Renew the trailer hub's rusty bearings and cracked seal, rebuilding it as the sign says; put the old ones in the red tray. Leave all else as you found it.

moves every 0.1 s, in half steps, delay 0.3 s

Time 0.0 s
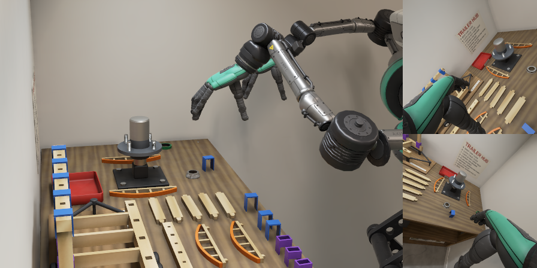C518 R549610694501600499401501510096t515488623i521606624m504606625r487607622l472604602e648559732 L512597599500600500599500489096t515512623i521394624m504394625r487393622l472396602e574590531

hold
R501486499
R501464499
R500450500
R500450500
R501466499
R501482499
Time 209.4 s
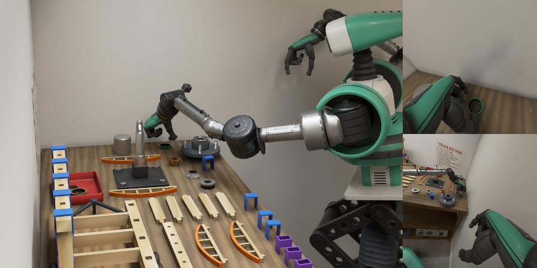C518 R583602755496597475401500514036t515511625i515582626m507544574r490540566l478539559e684594777 L468658735521593531583499445032t515485611i516421612m506457574r490460566l478461560e529625639

L503520503
L504540504e503512500
L506552506e504516501
L503544506
L504528504
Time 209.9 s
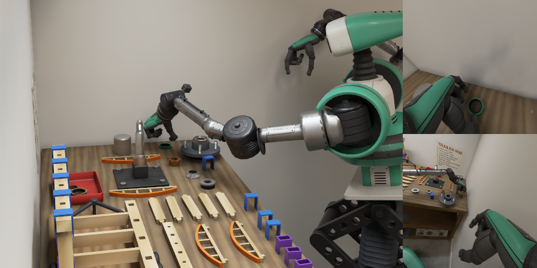C518 R583602755496597475401500514036t515511625i515582626m507544574r490540566l478539559e684594777 L468659735521593531583500445035t515488611i515419612m506457574r490460566l478461560e529625639

L501514501
L501514501499500501500
hold
Li499500501
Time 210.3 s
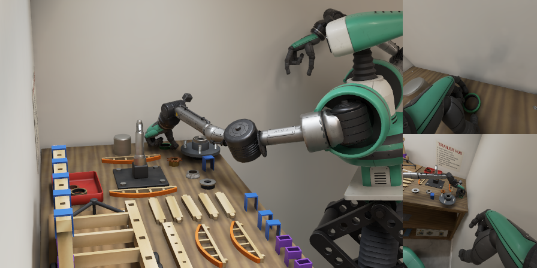C518 R583602754496597475401500514036t515511625i515582626m507544574r490540566l478539559e684594777 L468666736521593532583500445035t515488611i516419612m506457574r490460566l478461560e530627640

hold
Lt501495496i501505496
hold
L500512500i501505497
Lt500495499i500504499
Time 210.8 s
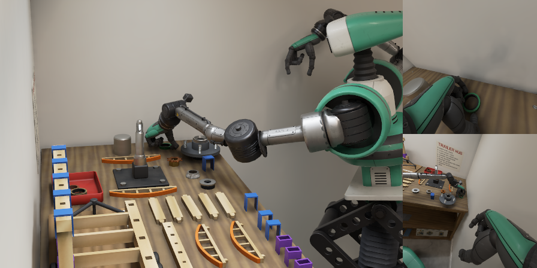C518 R583602754496597475401500514036t515511625i515582626m507544574r490540566l478539559e684594777 L469666736520593531583501445035t515487610i515419612m506457574r490460566l478461560e530628640

Lt500495500i500505500
Li500505500
Lt499499500i500502500l501500499
Lt500494498i501506498m500500497r500500497l501500498
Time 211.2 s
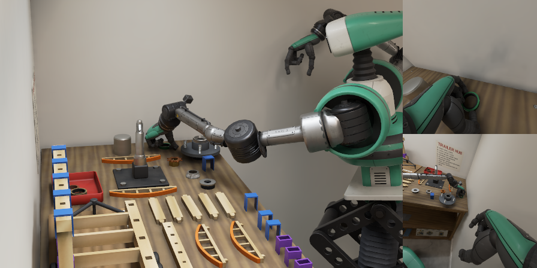C518 R583602755496597475401500514036t515511625i515582626m507544574r490540566l478539559e684594777 L469668736520593531583500445027t517482606i516424607m506457574r490460566l478461560e530628640

Lt500490498i502509497l501500497
Lt500489498i502510497m500500497r500500497
L500490500t500489498i502511497m500500497r500500497l501500497
L500470500i501511497m500500497r500500497
L498452496m500500497r500500497l501500498
